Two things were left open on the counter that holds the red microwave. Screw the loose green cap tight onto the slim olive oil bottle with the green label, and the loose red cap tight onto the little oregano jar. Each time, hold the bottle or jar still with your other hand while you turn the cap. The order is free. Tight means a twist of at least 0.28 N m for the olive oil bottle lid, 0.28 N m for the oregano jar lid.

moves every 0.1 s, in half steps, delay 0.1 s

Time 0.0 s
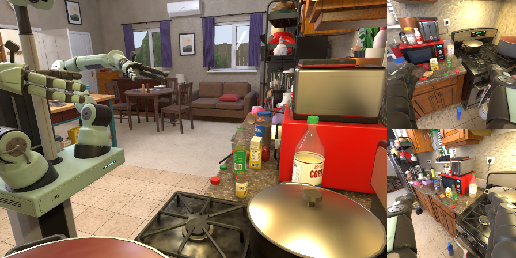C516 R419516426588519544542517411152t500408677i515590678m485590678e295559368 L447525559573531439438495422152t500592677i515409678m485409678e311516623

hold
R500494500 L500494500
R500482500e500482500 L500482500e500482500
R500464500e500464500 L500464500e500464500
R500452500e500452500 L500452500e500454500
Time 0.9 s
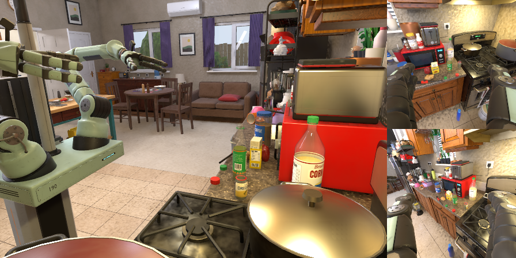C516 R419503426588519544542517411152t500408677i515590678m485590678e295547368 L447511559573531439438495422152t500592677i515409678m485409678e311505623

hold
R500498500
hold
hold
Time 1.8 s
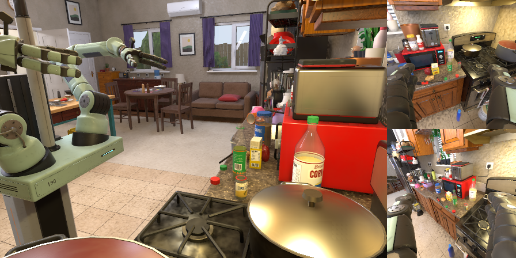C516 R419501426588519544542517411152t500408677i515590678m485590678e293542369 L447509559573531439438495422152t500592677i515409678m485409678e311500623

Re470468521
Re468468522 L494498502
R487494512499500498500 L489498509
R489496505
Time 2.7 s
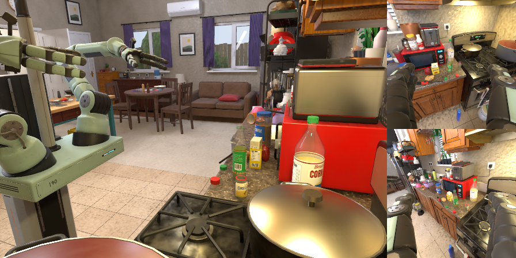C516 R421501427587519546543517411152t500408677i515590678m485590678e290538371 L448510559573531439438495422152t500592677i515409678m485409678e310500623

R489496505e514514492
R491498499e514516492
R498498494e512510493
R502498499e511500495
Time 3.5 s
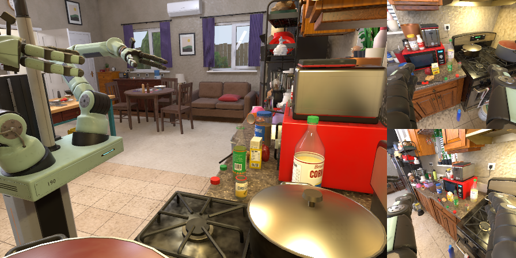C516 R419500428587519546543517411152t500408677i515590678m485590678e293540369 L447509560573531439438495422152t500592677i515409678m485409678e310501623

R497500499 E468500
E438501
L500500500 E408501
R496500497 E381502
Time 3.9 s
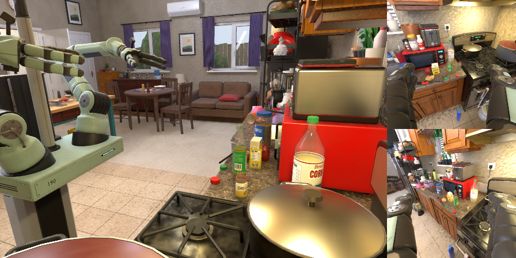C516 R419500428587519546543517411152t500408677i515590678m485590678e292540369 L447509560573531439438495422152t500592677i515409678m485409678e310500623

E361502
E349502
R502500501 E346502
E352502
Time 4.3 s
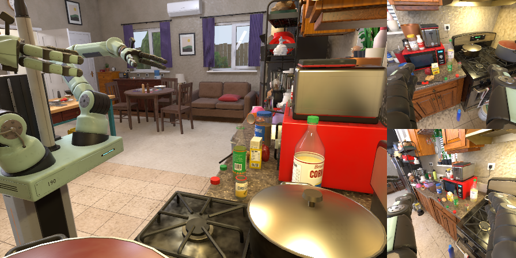C516 R419500427587519546543517411152t500408677i515590678m485590678e292540369 L447509560573531439438495422152t500592677i515409678m485409678e310501623

E367502
E389501
E418501
E451500
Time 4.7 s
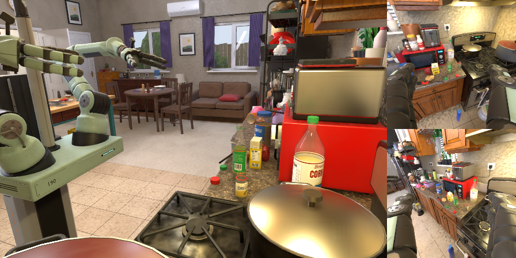C516 R419500427587519546543517411152t500408677i515590678m485590678e292540369 L447509560573531439438495422152t500592677i515409678m485409678e311501623

hold
hold
hold
hold
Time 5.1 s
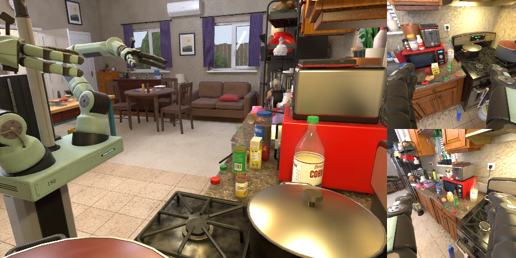C516 R419500427587519546543517411152t500408677i515590678m485590678e292540369 L447509560573531439438495422152t500592677i515409678m485409678e311501623

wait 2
E501500
E513500
E536500
E566499
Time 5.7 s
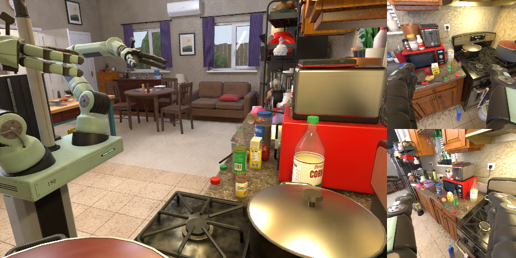C516 R419500427587519546543517411152t500408677i515590678m485590678e292540369 L447509560573531439438495422152t500592677i515409678m485409678e311501623

E596499
E622499
E642498
E653498
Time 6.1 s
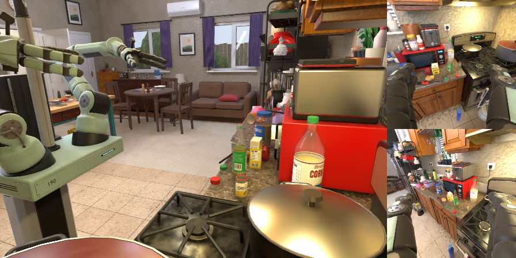C516 R419500427587519546543517411152t500408677i515590678m485590678e292540369 L447509560573531439438495422152t500592677i515409678m485409678e311501623

E655498
E647498
E631498
E607499
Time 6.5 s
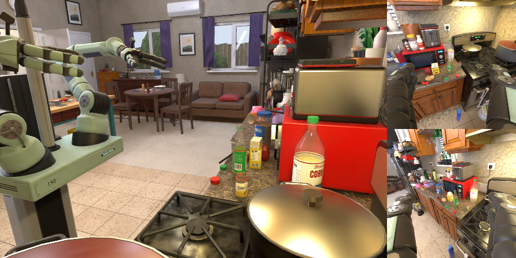C516 R419500427587519546543517411152t500408677i515590678m485590678e292540369 L447509560573531439438495422152t500592677i515409678m485409678e311501623

E576499
E543499
hold
hold
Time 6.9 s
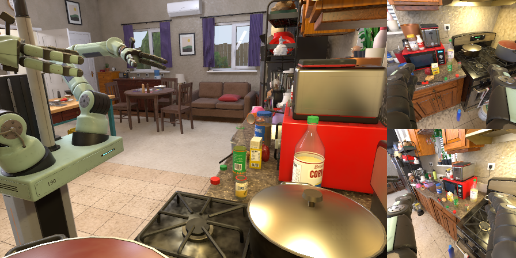C516 R419500427587519546543517411152t500408677i515590678m485590678e292540369 L447509560573531439438495422152t500592677i515409678m485409678e311501623

hold
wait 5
R503498501
R503498503
R506500504
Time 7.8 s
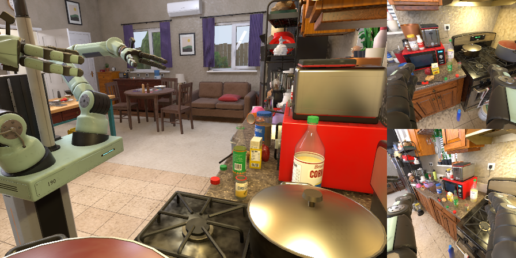C516 R419500428587519546543517411152t500408677i515590678m485590678e292540369 L447509560573531439438495422152t500592677i515409678m485409678e311501623

R509500507
R510500509499502503500
R513500510e500474504
R513500510e498476505
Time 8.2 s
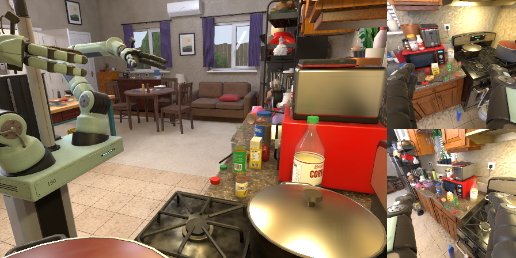C516 R421500429587520545542517411152t500408677i515590678m485590678e293538369 L447509560573531439438495422152t500592677i515409678m485409678e310501623

R515502511e500474506
R518502512499500503500e502470506
R520502516e505466507
R520502518499502503500
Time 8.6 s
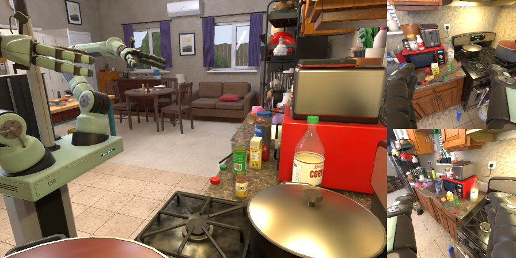C516 R425501432587521545542517411152t500408677i515590678m485590678e293532370 L447509560573531439438495422152t500592677i515409678m485409678e310501623

R522502517
R524504516499502503500
R525506518e505456513
R527506519501502502500
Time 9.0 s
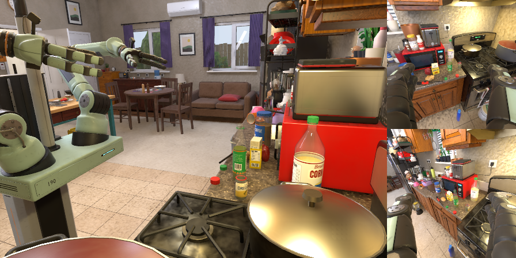C516 R430501435587523544541517410152t500408677i515590678m485590678e295524372 L447509560573531439438495422152t500592677i515409678m485409678e310500623

R526506520499502503500
R528510521499502503500
R530512520499504503500e508444525
R530512520499504503500e508440529
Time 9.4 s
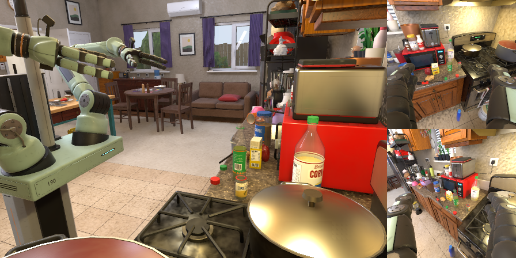C516 R436503439587525542539517410152t500408677i515590678m485590678e297514375 L447509560573531439438495422152t500592677i515409678m485409678e310500623

R530512520499504503500e511444528
R530514520499502503500e515446526
R531518517500502504500e517446530
R531520517500504504500e517446532
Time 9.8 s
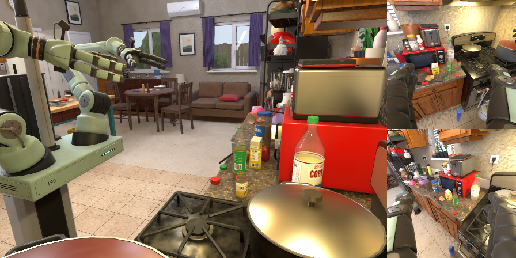C516 R443507444587528540537518409152t500408677i515590678m485590678e301499382 L447509560573531439438495422152t500592677i515409678m485409678e310500623

R529522518e518446534
R529522518499504503500e520446537 L500500500
R530524516499504503500e523446540
R530524516499504503500e524448542
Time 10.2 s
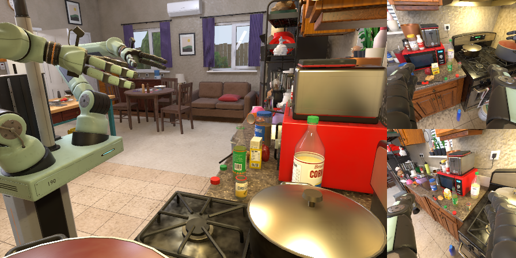C516 R450512448587530538534518408152t500408677i515590678m485590678e306488390 L447509560573531439438495422152t500592677i515409678m485409678e310501623

R528526515499504503500e525448544
R527528513499504503500
R526528511499504503500
R525528509499504503500
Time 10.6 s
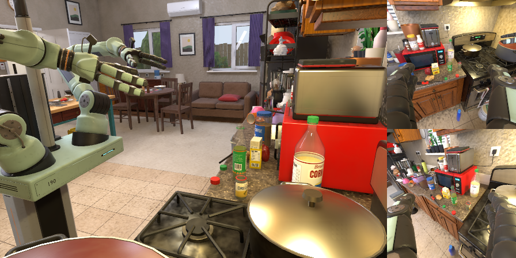C516 R455517450588532535531518407152t500408677i515590678m485590678e310480397 L447509560573531439438495422152t500592677i515409678m485409678e310500623

R525528507499506503500
R522528506499506503500
R522530506499504503500e534458555
R521530504498504501500e535460557
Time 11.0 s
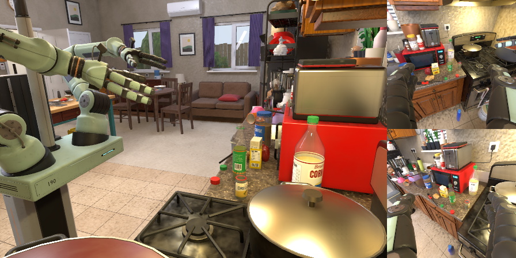C516 R460523452588534532527518406152t500408677i515590678m485590678e317470407 L447509560573531439438495422152t500592677i515409678m485409678e310500623

R520530502496504502500e535464557
R518528501496504502500e534470555
R517528499498504501500e536472555
R514528498499504503500e536474555
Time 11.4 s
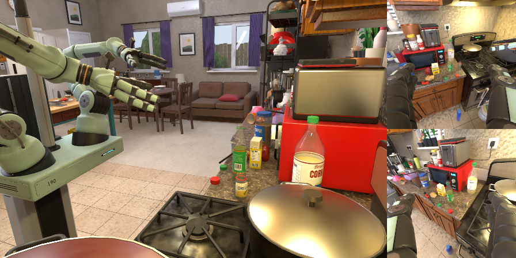C516 R464529452589536529525517405152t500408677i515590678m485590678e324463418 L447509560573531439438495422152t500592677i515409678m485409678e310500623

R514526498496504502500
R514526496
R512524497498502501500e534484551
R510522498498502501500e532486552
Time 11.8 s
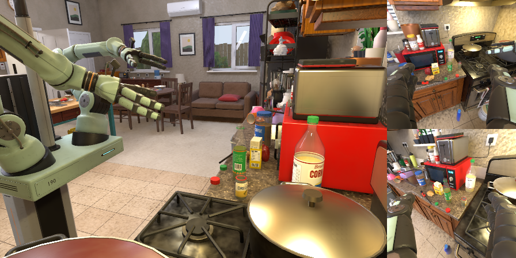C516 R467535452589537527522515404152t500408677i515590678m485590678e332458429 L447509560573531439438495422152t500592677i515409678m485409678e310500623

R508520499496502500500e531488550
R508522494496504502500e533490547
R508520494e533492547
R507518495497502499500e530496546
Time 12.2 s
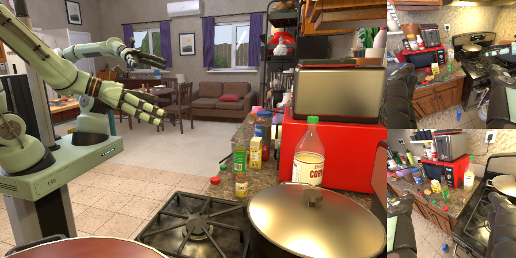C516 R469540451589539524521513403152t500408677i515590678m485590678e339456440 L447509560573531439438495422152t500592677i515409678m485409678e310500623

R505518496496502500500e528496542
R503516497e528498541
R503514497498500501500e527498539
R503514497497500499500e523502536
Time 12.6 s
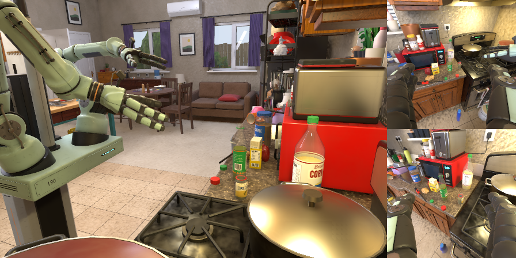C516 R470543450589539523520512403152t500408677i515590678m485590678e345455449 L447509560573531439438495422152t500592677i515409678m485409678e310500623

R503512497497500499500e523502534
R501512497498502501500e520502533
R501510497496502502500e519500529
R501510497e517502525
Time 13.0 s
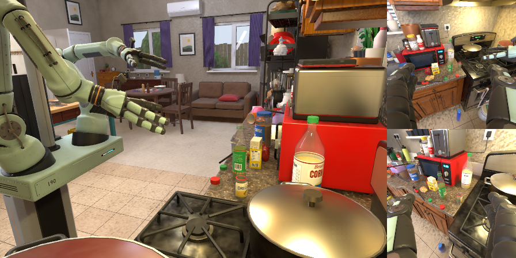C516 R470546450589540521519510402152t500408677i515590678m485590678e350455456 L447509560573531439438495422152t500592677i515409678m485409678e310500623

R501508497e518504523
R501508497497500499500e515504520
R501506497e511504517
Re510502513
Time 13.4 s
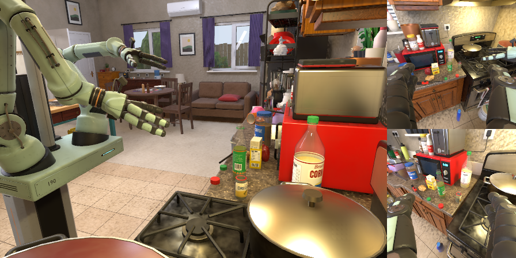C516 R471548449589540521519508402152t500408677i515590678m485590678e353455461 L447509560573531439438495422152t500592677i515409678m485409678e310500623

R500502500
R500504500
Re506502508
hold
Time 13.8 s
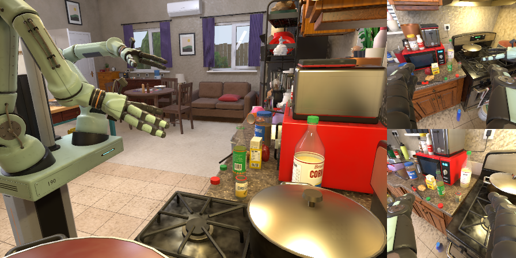C516 R471549449589540521519508402152t500408677i515590678m485590678e355456463 L447509560573531439438495422152t500592677i515409678m485409678e310500623

hold
hold
R505504502498500501500t500501500i500499500m500499500 L508510494504500500500t500499500i500501500m500501500
R510510504t500504500i500496500m500496500 L521522487510502502500t500495500i500505500m500505500
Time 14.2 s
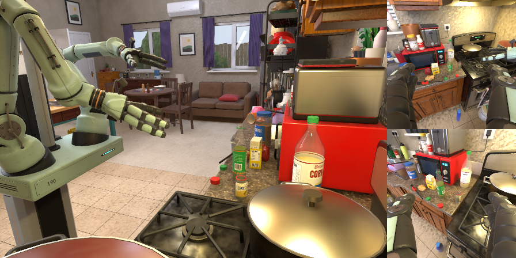C516 R471549449589540520519507402152t500408677i515590678m485590678e356456465 L447510559573531440438496422152t500592677i515410678m485410678e311500623

R519520509t500508500i500492500m500492500 L537538478518504506500t500492500i500508500m500508500
R525528513499502503500t500510500i500491500m500491500 L551550470525506507500t500490500i500509500m500509500
R528532515t500510500i500490500m500490500e546518537 L559560465530508509500t500490500i500510500m500510500e588422494
R530532516499502503500t500509500i500490500m500490500 L561564464532510509500t500491500i500510500m500510500e600420485
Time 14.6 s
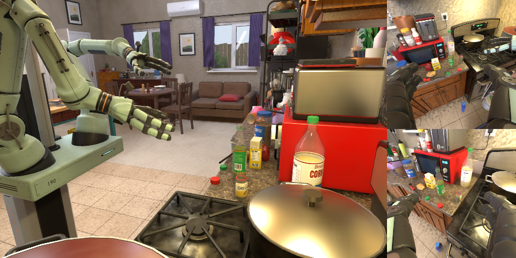C516 R475553451589541520518507402139t500418677i515580679m485580679e362458468 L455518555570543442435504424140t500582677i515420678m485420678e320490622

R531532517498504501500t500507499i500490499m500490499 L561564464532510509500t500493500i500510500m500510500e603420472
R530532516498504501500t500506499i500490499m500490499 L561564464530510509500t500494500i500510500m500510500e608424462
R528532516t500506500i500490500m500490500 L560562462528510510500t500494500i500511500m500511500
R530532516499502503500t500507500i500490500m500490500 L561564464528512510500t500494500i500511500m500511500
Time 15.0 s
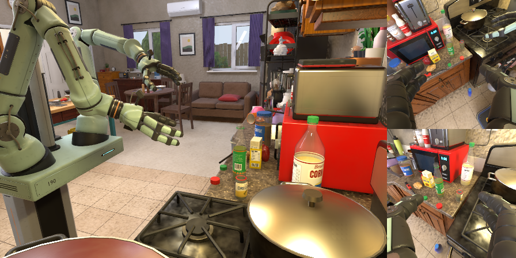C516 R481560455589543517516506402116t500428676i515567678m485567678e372462476 L468533547561560449428515432117t500572677i515433678m485433678e343473617

R530532516t500508500i500489500m500489500 L559562465528512510500t500493500i500511500m500511500
R528532516496502502500t500508500i500495500m500495500 L559562465528514510500t500492500i500511500m500511500
R528530516496504502500t500508500i500495500m500495500e534528536 L561562464528514510500t500492500i500511500m500511500
R528532516t500505500i500499500m500499500e534528536 L563564463526514511500t500492500i500511500m500511500
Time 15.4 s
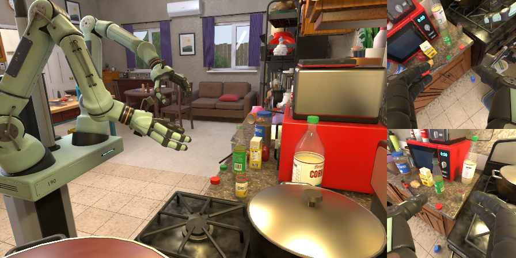C516 R488567458588544515515504401097t500437677i515557678m485557678e380468481 L481547540551575457420522444094t500563677i515446678m485446678e368462606

R531532517499502503500t500502500i500494500m500494500e535530531 L563566463526514511500t500491500i500511500m500511500
R530532516499502503500t500498500i500499500m500499500 L560566462527516513500t500491500i500512500m500512500
R530532516498502501500t500501500 L560564462525518513500t500491500i500511500m500511500
R530532516498504501500t500503500i500499500m500499500 L563566463525518513500t500491500i500505500m500505500
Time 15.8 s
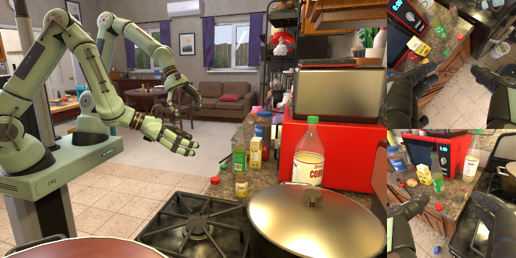C516 R494574462588546513513504401091t500440677i515553678m485553678e387474487 L494561532538586467412523459070t500552677i515460678m485460678e395460594

R532534519t500511500i500493500m500493500 L564568461525518513500t500490500i500504500m500504500
R529534518499502503500t500503500i500501500m500501500e527534530 L564566461523518514500t500489500
R530532516497502503500 L564566461521518515500t500498499i500503499m500503499
R528530516496502502500i500504500m500504500 L561564464521518515500t500491498i500509498m500509498
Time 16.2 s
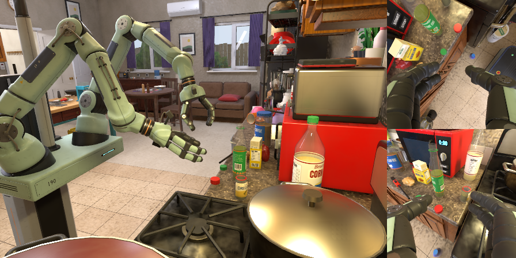C516 R501582465587547511511503401083t500446677i515552678m485552678e394481493 L507576524524595479405519475053t500540677i515465678m485465678e421467581

R528530516498504501500 L559564465520518516500t500497500i500500499m500500499
R528530515 L559562465519518514500t500495500i500502500m500502500
R528532516498502501500 L555564466517518515500t500500501i500496501m500496501
R531534517497502503500e521538526 L552566468517518515500
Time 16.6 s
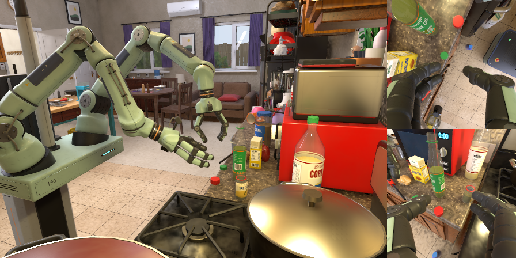C516 R507588468587548509509502400087t500444677i515554678m485554678e399487497 L520590517510599491401509491045t500536676i515468677m485468677e442480567

R532534519 L545564473514514512500
R528530516498504501500 L535558479510510509500
R522524512 L521544487506506504500
R515516509 L508530494503504501500
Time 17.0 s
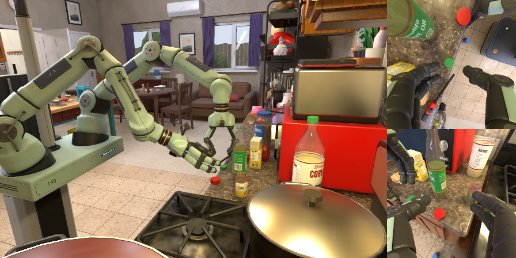C516 R514595472587550506507500400087t500444677i515554678m485554678e403495502 L528603512500600499400500501048t500536677i515466678m485466678e456497553

R509510505 L502514499
L500506500
hold
hold
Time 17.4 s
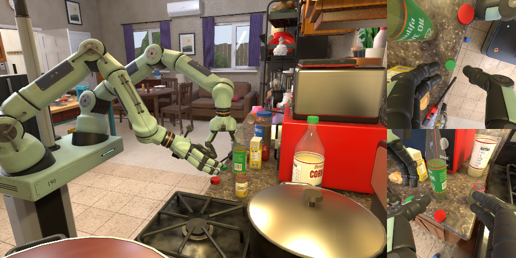C516 R516597473587549506507500400087t500444677i515554678m485554678e405498503 L529606511500600500400500502048t500536677i515466678m485466678e458501552

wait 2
R500502500499500503500
R497508499
R497512499e506498484
R497518497e512494471
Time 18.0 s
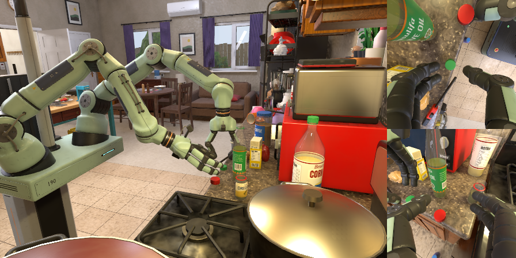C516 R516598473586550506507500400087t500444677i515554678m485554678e405498503 L529606511500600500400500502048t500536677i515466678m485466678e458501552

R497520497503500501500e513494464
R497522497e515494459
R496524500501500502500e515492453
R496522500e515490446
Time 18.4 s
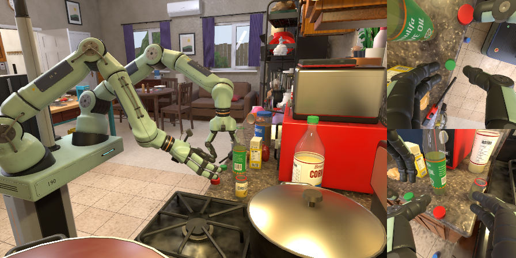C516 R515602473586551506507501400087t500444677i515554678m485554678e408497496 L529606511500600500400500502048t500536677i515466678m485466678e458501552

R496520500501500502500e515490442
R496518502503500501500e514490436
R497512503503500501500e513490432
R497506503e510488429
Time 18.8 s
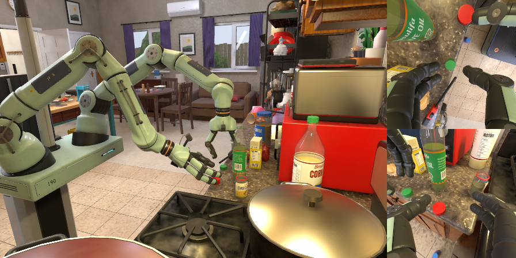C516 R514607473586551506506501400087t500444677i515554678m485554678e411495484 L529606511500600500400500502048t500536677i515466678m485466678e458501552

R499500503e505488429
R501494502e502490428
R502490504e501490428
R503482503500500500500e497490430
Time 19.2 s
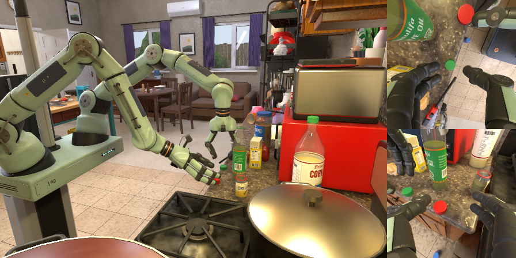C516 R514607473585552506506502400087t500444677i515554678m485554678e412493470 L529606511500600500400500502048t500536677i515466678m485466678e458501552

R503478501e494490433
R502474499e491492437
R504472498499500498500e489492442
R504472498e489494448
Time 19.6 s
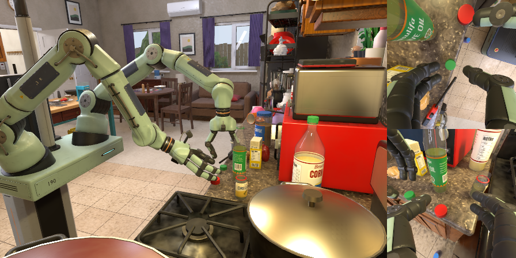C516 R514603474586552506506501400087t500444677i515554678m485554678e411491456 L529606511500600500400500502048t500536677i515466678m485466678e458501552

R504472498499498498500e490494454
R504474498e490494461
R503478497499498498500e491496469
R501482497e492498475
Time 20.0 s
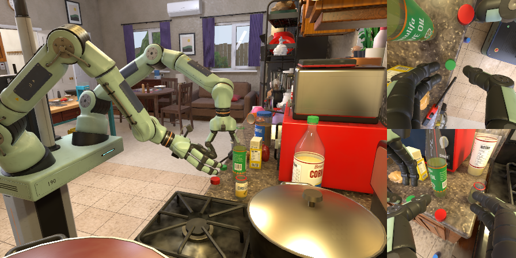C516 R515597473586551506506500400087t500444677i515554678m485554678e409489447 L529606511500600500400500502048t500536677i515466678m485466678e458501552

R502488499e495498483
R502494499e498500490
R500498500
hold
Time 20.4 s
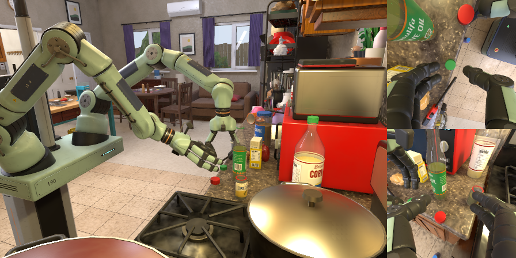C516 R516594473586550506507500400087t500444677i515554678m485554678e408489443 L529606511500600500400500502048t500536677i515466678m485466678e458501552

hold
L500504500t500498500i500502500m500502500
L500512500t500496499
L498524501t500498500i500501500m500501500
L497534499
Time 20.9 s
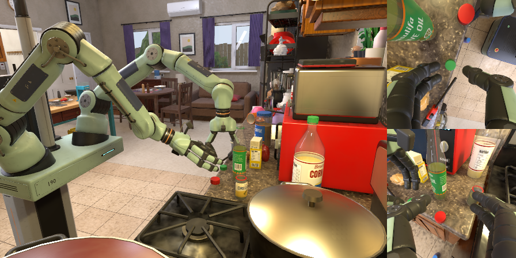C516 R516594473586550506507500400087t500444677i515554678m485554678e408489443 L529607511500600500400500502045t500535677i515467678m485467678e458501552

L497540499
L498540501
L499532503
L500524500
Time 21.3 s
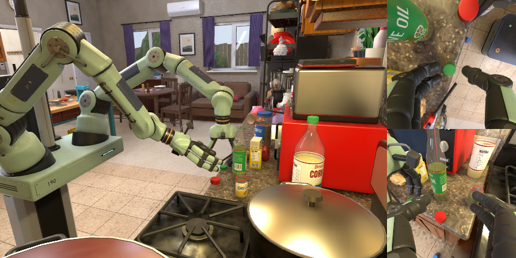C516 R516594473586550506507500400087t500444677i515554678m485554678e408489443 L528615511500600500400500502044t500534677i515467678m485467678e460505551

L500514500
L500508500
hold
hold
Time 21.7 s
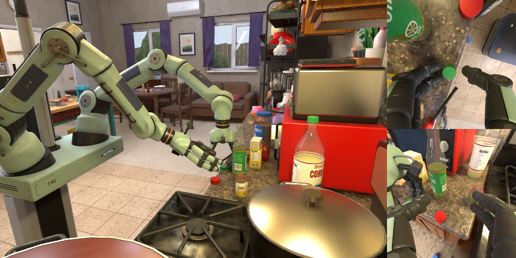C516 R516594473586550506507500400087t500444677i515554678m485554678e408489443 L528619511500600500400500502044t500534677i515467678m485467678e461506550

hold
L500502500
hold
L500502500
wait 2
L502500504t500496499i500503500m500503500
L504498505t500492499i500507500m500507500
Lt500495500i500510500m500510500
